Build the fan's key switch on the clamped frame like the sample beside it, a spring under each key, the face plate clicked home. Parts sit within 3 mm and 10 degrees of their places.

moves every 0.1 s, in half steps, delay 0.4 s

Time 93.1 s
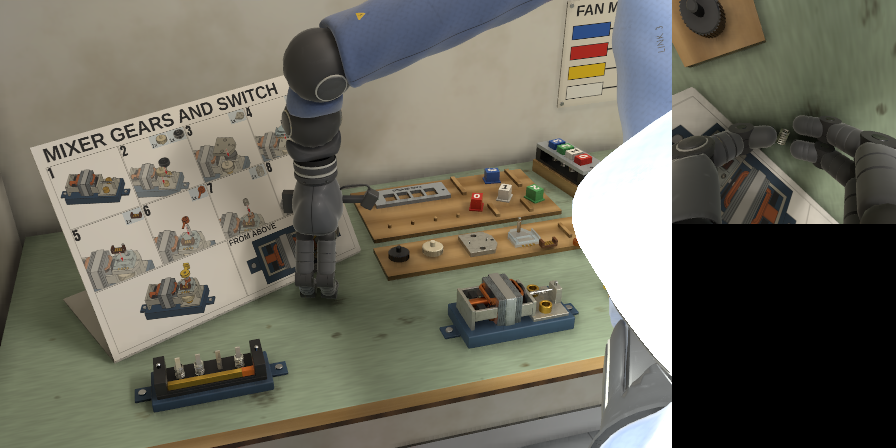C530 R486661487500600500487500401015t500480659i515519660m485518660e589535485

hold
Rt500504500i500496500m500496500
Rt500505500i500495500m500495500
Rt500505500m500495500
Rt500504500i500495500m500495500
Rt500504500i500495500m500495500
Rt500501500i500495500m500498500
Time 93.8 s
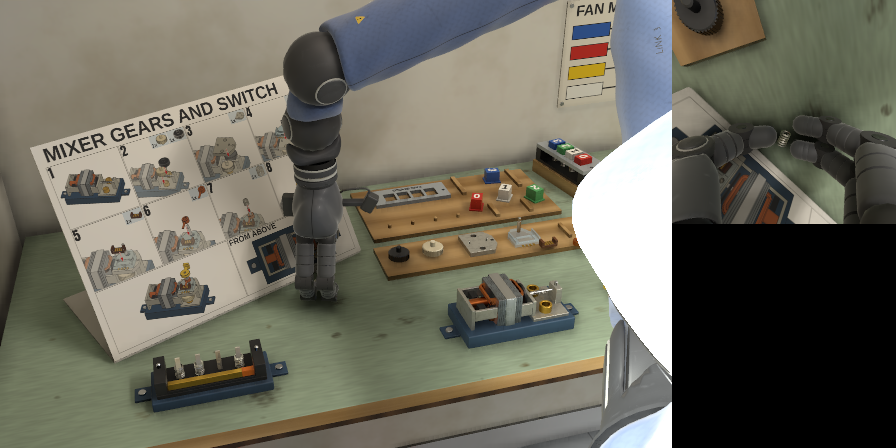C530 R486662488500600500486500401012t500482659i515517660m485517660e589536485

Rt500498499i500495500m500500499
Rt500501499i500500499m500498499
Rt500503498i500500499m500496498
Rt500504498
hold
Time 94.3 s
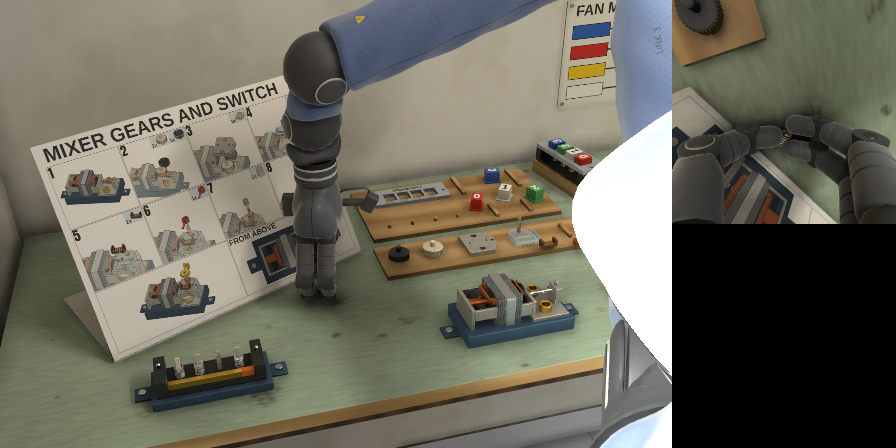C530 R486661488500600500486500401002t500486659i515510660m485512661e589536485

hold
R501492496
R501486496
R501482498
R501480498
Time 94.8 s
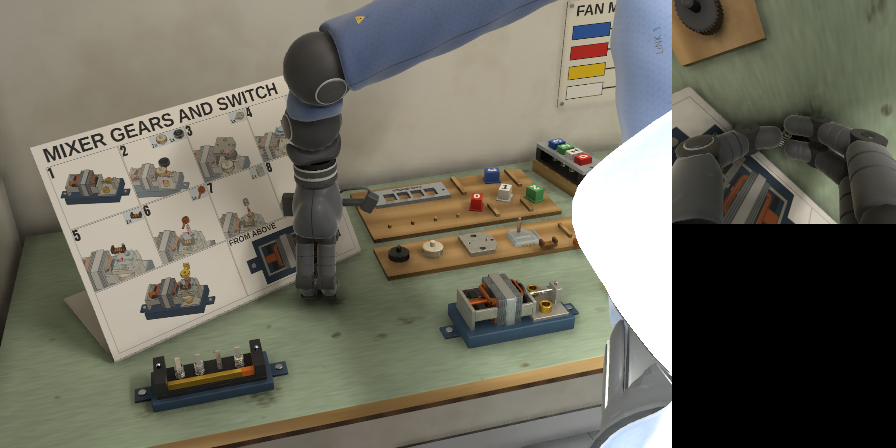C530 R486662488500600500486500401001t500487658i515509659m485511660e589536485

R501476498
R501472496
R504470495497504501500
R507470492495508503500
R506476489492516506500
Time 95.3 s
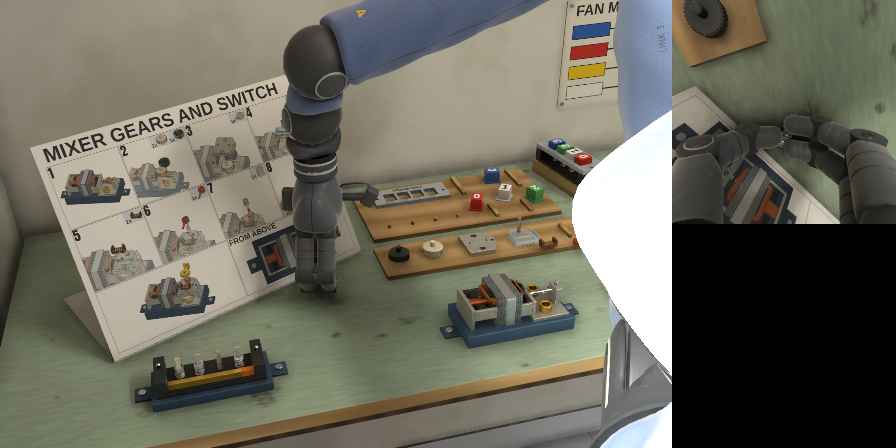C530 R486659488500600500486500401001t500487658i515509659m485511660e589534484

R504482489487526508500
R502486488482534509500
R498488485478536510500
R497490482476538511500e554572528
R497490482474540509500e554576528
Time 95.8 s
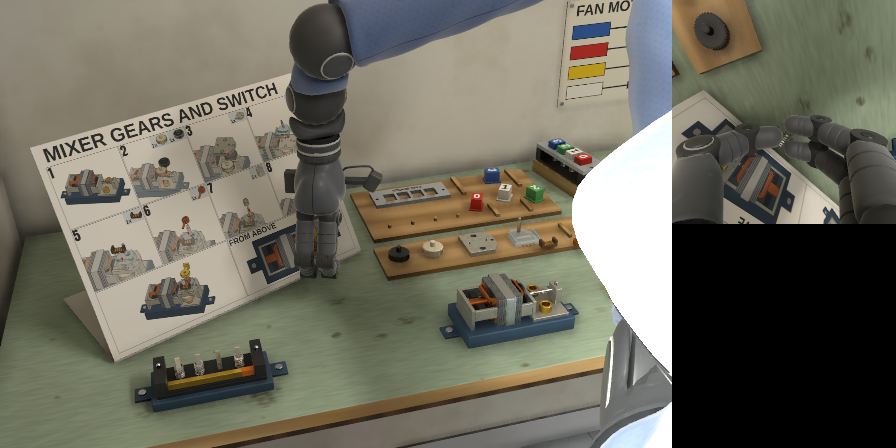C530 R487652486497600497480497402001t500487658i515509659m485511660e595535483

R497492484473540506500e548580528
R495494484473538506500e547584525
R495496484471538506500e545586523
R495496484470538503500e542566513
R495496484468536501500e537554508
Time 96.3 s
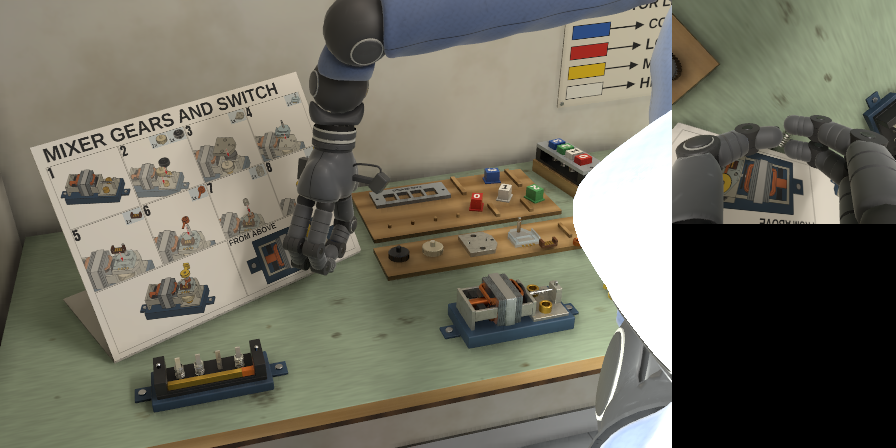C530 R486649482483596478447472420001t500487658i515509659m485511660e611555491

R495496484468534501500e538540499
R497498484466534500500e539540497
R497498484465534499500e537544497
R495498484463532497500
R495500484464532495500
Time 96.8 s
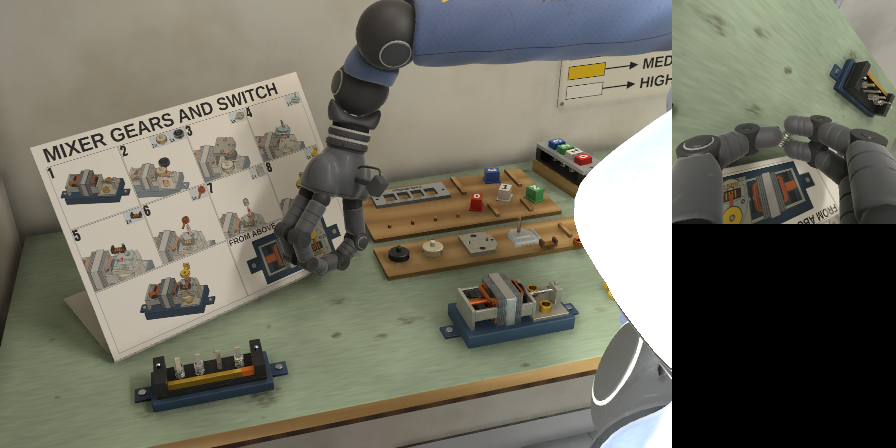C530 R484649478471588462427454449001t500487658i515509659m485511660e620569494

R494500486464530495500
R497500484462528494500
R497502484460528494500
R495504484461526492500
R495504484461524492500
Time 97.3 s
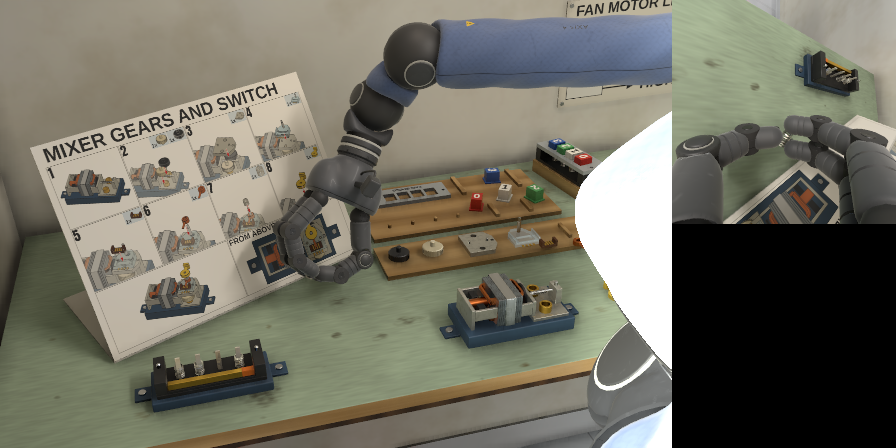C530 R482649474459574447416447490001t500487658i515509659m485511660e629580493

R493506483459522491500
R495508484461520490500
R496510486465516491500
R497510489471512493500
R499512491477510495500
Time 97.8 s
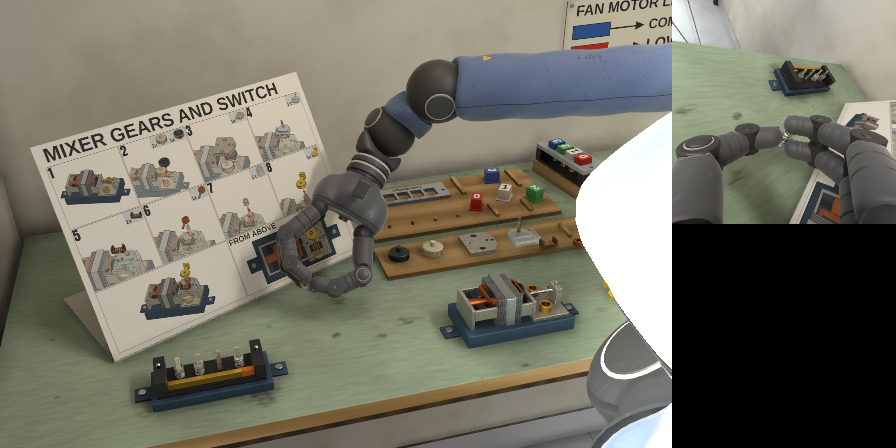C530 R480650469449556434415457529001t500487658i515509659m485511660e636588492

R500514494485508495500
R501516496490504497500
R501510496
hold
hold
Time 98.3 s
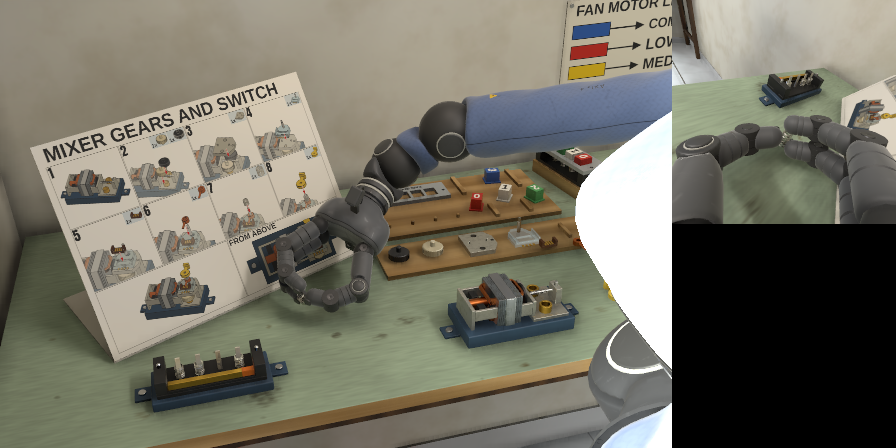C530 R479652466444539427417477551001t500487658i515509659m485511660e638594492

hold
R499504497
R499510497
R499510497
R501506498
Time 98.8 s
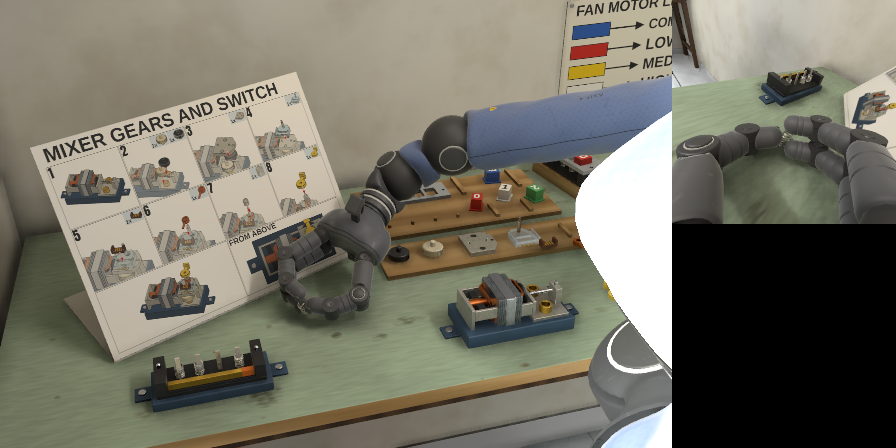C530 R479655466443537426418480553001t500487658i515509659m485511660e638595492

R501504498
R501504498
hold
R501504498
hold
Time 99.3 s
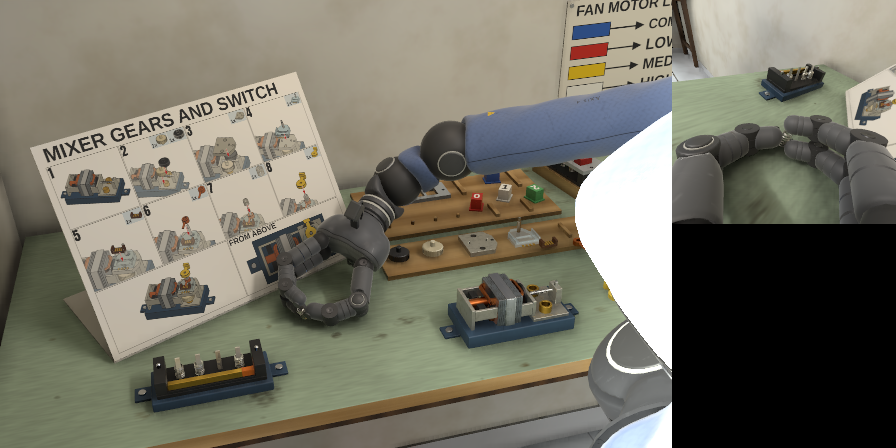C530 R479657466443537426418480553001t500487658i515509659m485511660e638595492

hold
R501500498
R501498498
R501496498
hold
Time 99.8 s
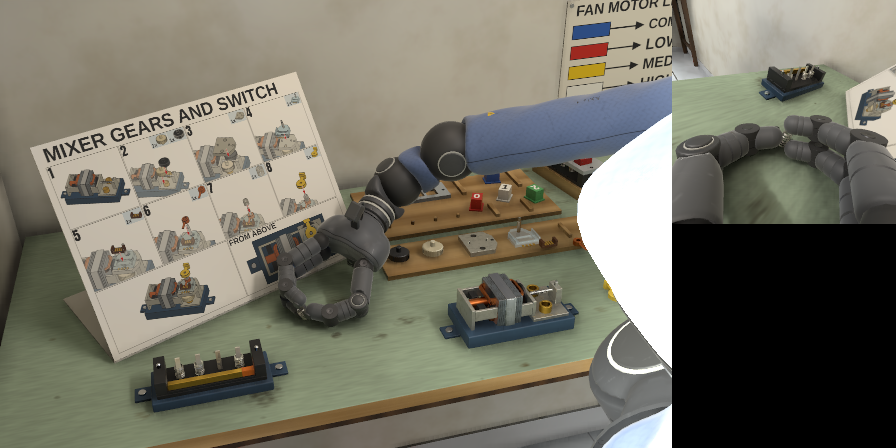C530 R479657466443537427418479553001t500487658i515509659m485512660e637595492

hold
Rt500501500m500498499
Rt500500499m500499500
Rt500498500i500502500m500502500
Rt500497500i500503500m500503500
Rt500496500i500505500m500505500
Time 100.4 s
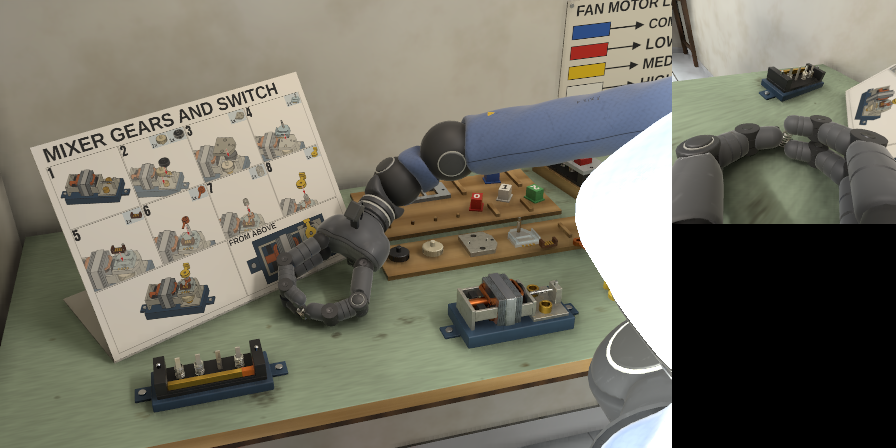C530 R479657466443537426418480553001t500487658i515509659m485512660e638595492

Rt500493500i500509500m500508500
Ri500508501
Ri500506501m500504500
hold
hold
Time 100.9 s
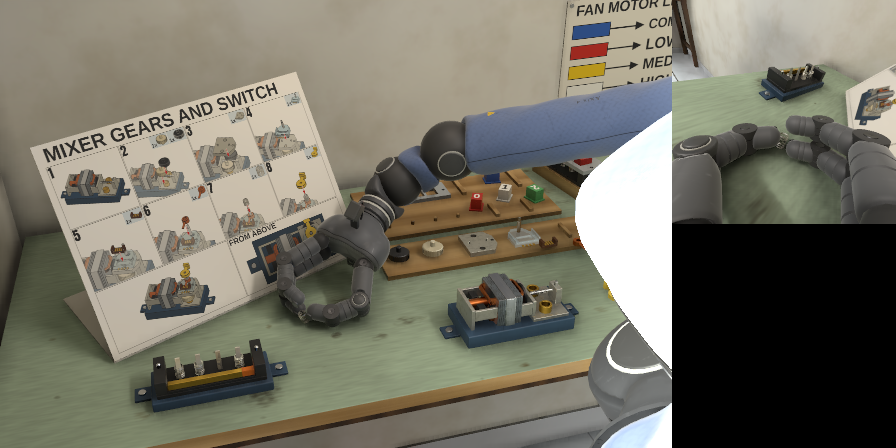C530 R479657466443537426418480553007t500484659i515512659m485514660e638595492

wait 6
R502492501
R505488504
R508480507
R510472509
R512460510
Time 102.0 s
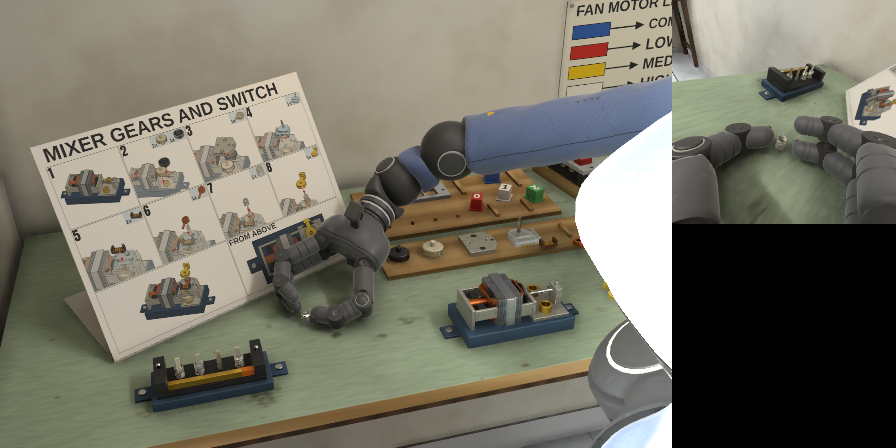C530 R479657466443537426418480553020t500478658i515520660m485520660e638595492

R510454509
R505464504511498499500
R501478498523494499500
R499482496534490498500
R499482496541486496500
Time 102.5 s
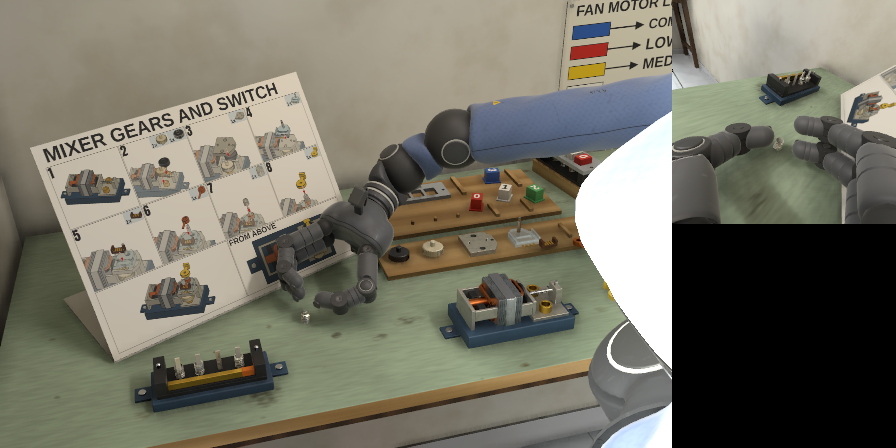C530 R480652468443537427418480553020t500478658i515520660m485520660e640593491

R499480496546482494500
R498480493550480493500
R498482493547478492500
R498484493540478492500e439510533
R497486495534482492500e439526535
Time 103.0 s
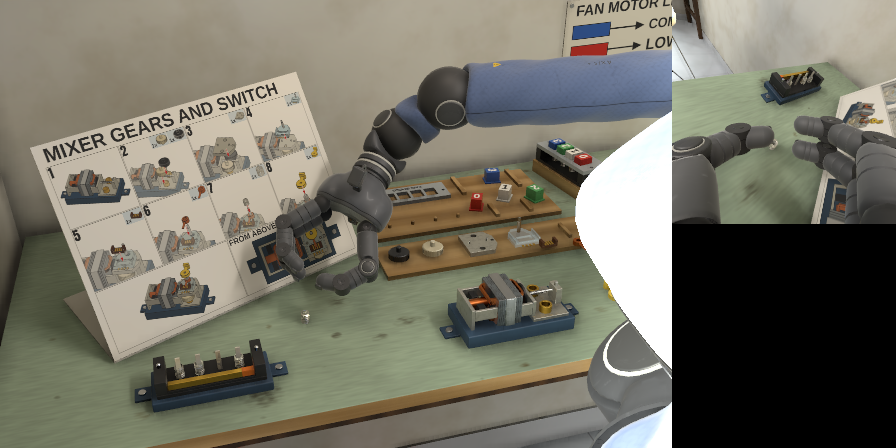C530 R481646469448554433415470542020t500478658i515520660m485520660e638587491

R497490495527486494500
R500492494519488493500
R500492492514490494500
R499492496514492494500
R499494496516490495500
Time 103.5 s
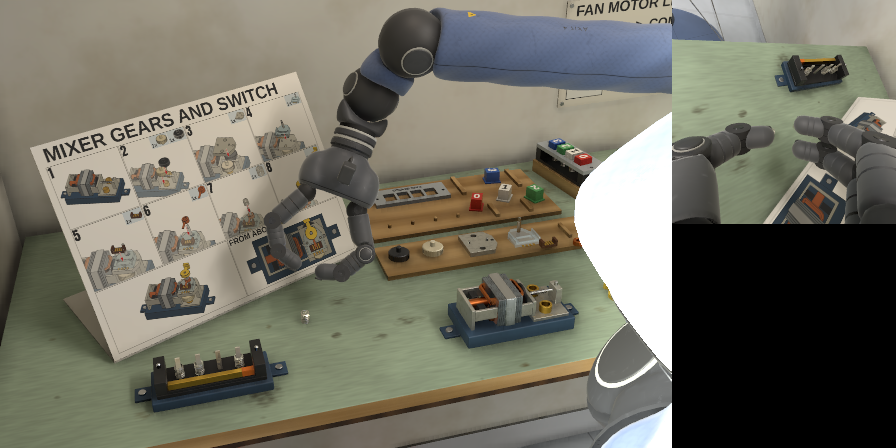C530 R481643469462579452408464513020t500478658i515520660m485520660e624586497

R499494496516490495500e480452496
R500492494516490495500e485416481
R499492491517488493500e484390470
R499494491517486493500e479394468
R499494491519486493500
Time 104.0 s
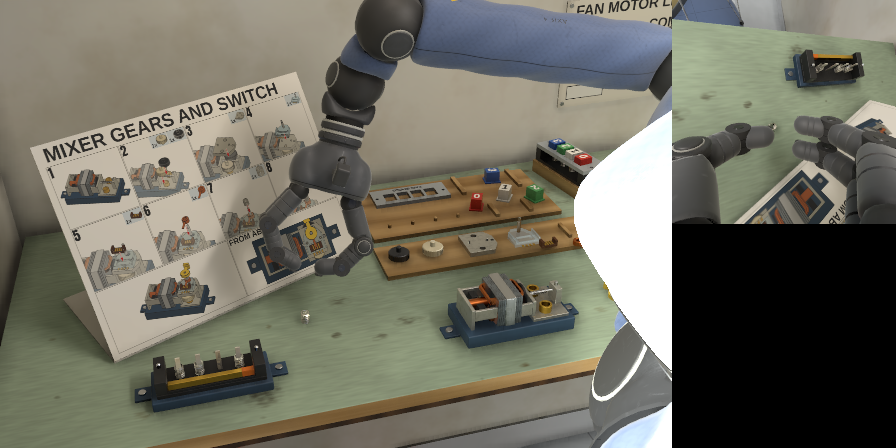C530 R481642469470588462405467499020t500478658i515520660m485520660e615586501

R498494493519486493500
R499498491524482491500
R497500489528478486500
R496502486528476484500
R498504487524478484500
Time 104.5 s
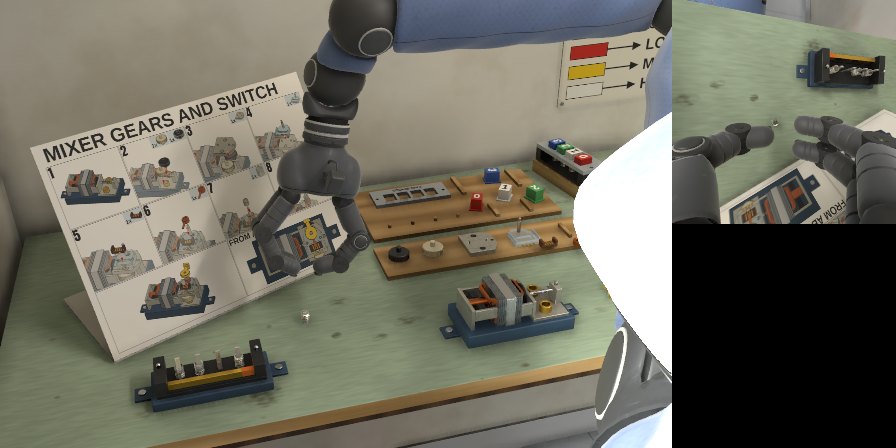C530 R481642467480594474405475483020t500478658i515520660m485520660e608559494

R500504492518484489500
R502500494513488492500
R501498496
R501498496503498499500
hold
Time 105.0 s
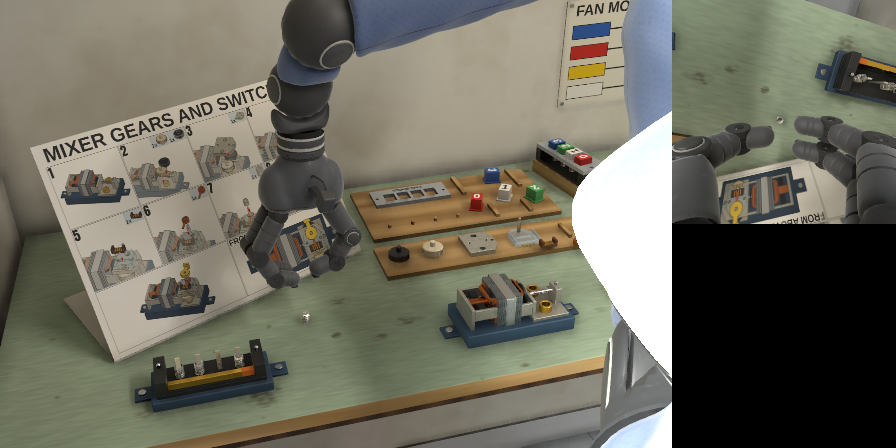C530 R480643465497600496409496460020t500478658i515520660m485520660e589531482

hold
Ri500501500
Rt500492508i500509508m500508507
Rt500471519i500530518m500530518
Rt500449520i500548519m500548519
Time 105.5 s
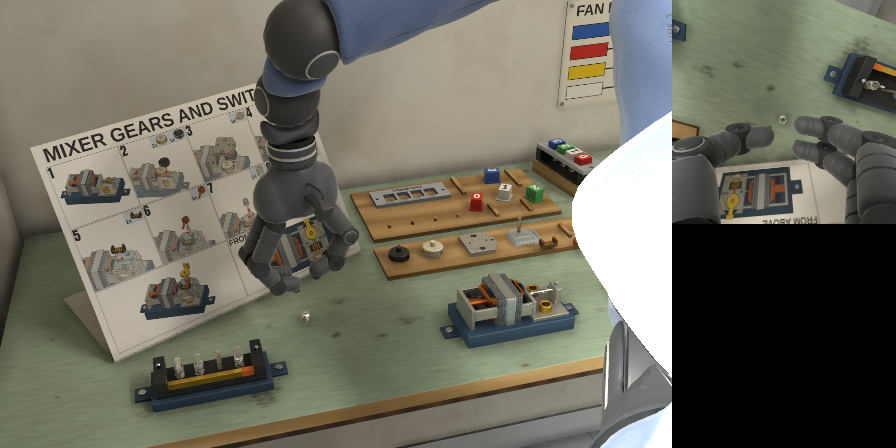C530 R481643465500600500410500456020t500478658i515520660m485520660e586528480

Rt500446510i500554510m500554510
Rt500462501
Rt500478496i500521498m500521498
Ri500511498m500512498
hold
Rt500503499i500497499m500497499
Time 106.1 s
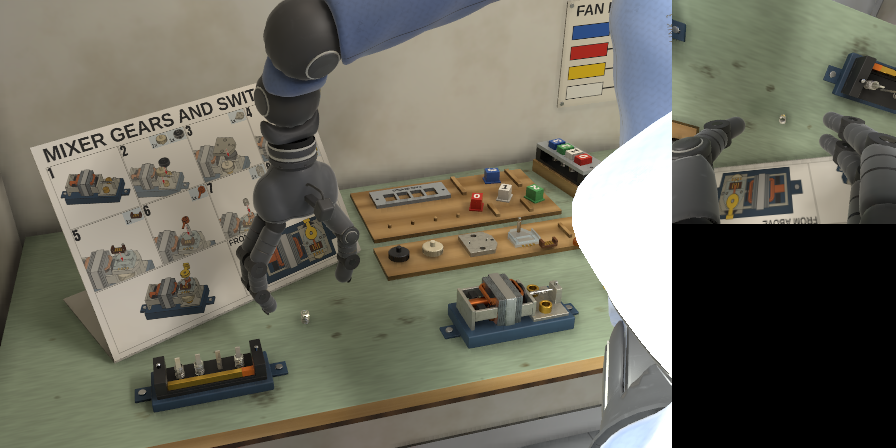C530 R481643465500600500410500456113t500430681i515566681m485566681e586528480

Rt500512500i500489500m500488500
Rt500513500i500489500
Rt500511499i500489499m500490499
Rt500507499i500490499m500490499
Rt500505500i500489500m500489500
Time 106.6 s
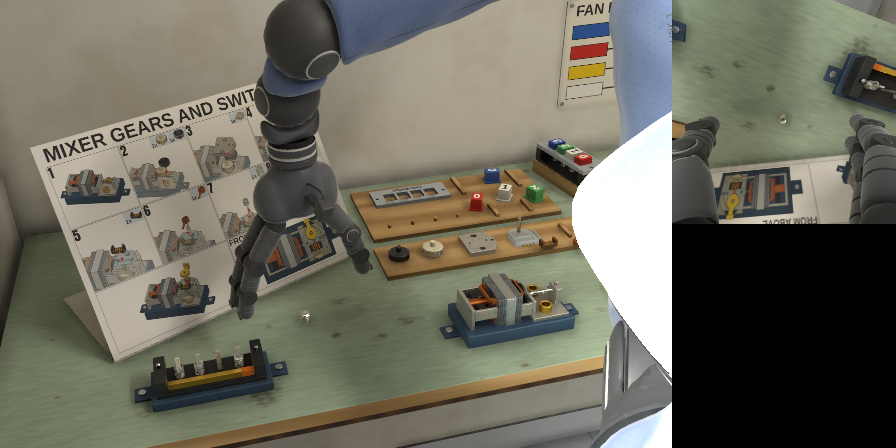C530 R481643465500600500410500456152t500410677i515588678m485589679e586528480

Rt500505500i500488500m500488500
Rt500506500i500488500m500488500
Rt500508500i500488500m500488500
Rt500508500i500488500m500488500
Rt500509500i500488500m500488500
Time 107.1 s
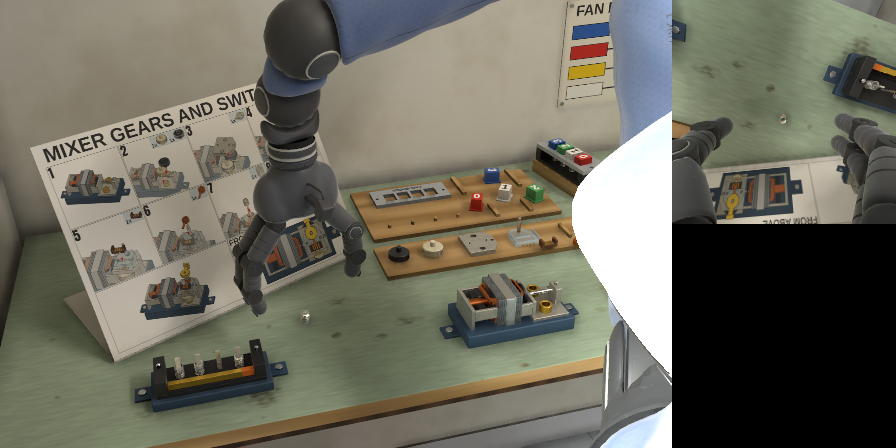C530 R481643465500600500410500456119t500427677i515568678m485569678e586528480

Rt500509500i500488500m500488500
Rt500509500i500488500m500488500
Rt500509500i500488500m500488500
Rt500509500i500488500m500488500
Rt500512500i500488500m500488500
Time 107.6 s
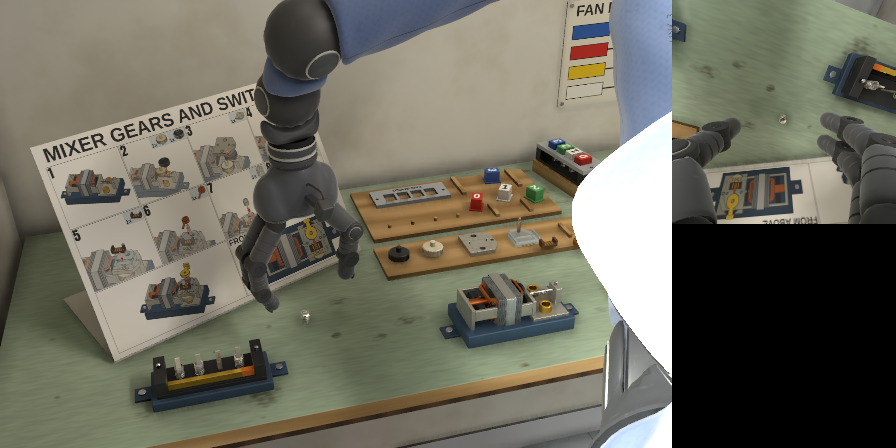C530 R481643465500600500410500456092t500437677i515551678m485552678e586528480

Rt500512500i500488500m500488500
Rt500512500i500488500m500488500
Rt500512500i500489500m500489500
Rt500512500i500495500m500495500
Rt500512500i500496500m500496500
